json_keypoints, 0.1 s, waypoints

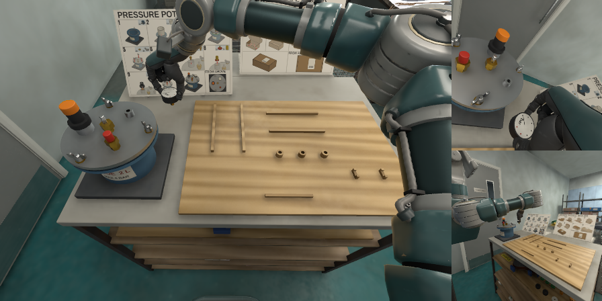R 574 141 212, 1 0 -100, 40 92 1, 24, tips 16 20 124, 16 73 125, 6 46 63, -10 43 56, -22 42 50. Base. Head 0 52. Camera 130 -2 538, 62 0 -79, 0 -100 0
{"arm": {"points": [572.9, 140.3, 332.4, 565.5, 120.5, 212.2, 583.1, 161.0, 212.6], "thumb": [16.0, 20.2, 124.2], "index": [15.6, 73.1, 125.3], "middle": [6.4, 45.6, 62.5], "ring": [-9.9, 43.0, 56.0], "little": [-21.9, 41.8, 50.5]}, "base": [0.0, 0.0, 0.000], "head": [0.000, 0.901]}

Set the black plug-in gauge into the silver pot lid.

{"arm": {"points": [566.1, 214.6, 347.8, 566.2, 201.1, 227.7, 569.4, 229.7, 228.0], "thumb": [16.3, 37.3, 120.9], "index": [17.2, 57.1, 121.8], "middle": [6.4, 44.3, 63.4], "ring": [-10.1, 42.4, 55.8], "little": [-21.1, 40.8, 51.7]}, "base": [0.0, -0.1, 0.000], "head": [0.005, 0.902]}
